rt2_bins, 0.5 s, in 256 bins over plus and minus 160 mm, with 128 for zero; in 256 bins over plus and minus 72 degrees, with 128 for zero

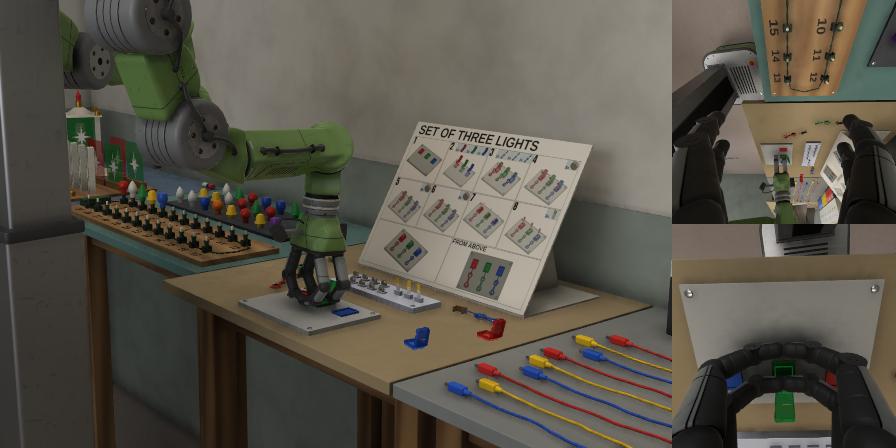R 326 -154 10, -10 1 -100, 9 100 0, 0, tips 18 -7 131, 18 5 131, -18 5 126, -18 -7 125. L 396 262 202, -5 -37 -93, 99 -14 0, 126, tips 18 74 147, 18 -74 147, -18 -74 147, -18 74 147. Base. Camera -715 -1335 489, 66 72 -21, 73 -68 0

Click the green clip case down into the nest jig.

0 128 128 139 128 128 128 228 128 118 129 128 139 130 128 141 129 128 116 129 129 128 128 128 128 128 0 128 128 128 128 128 128 128 128 128 128 128 128 128 128 128
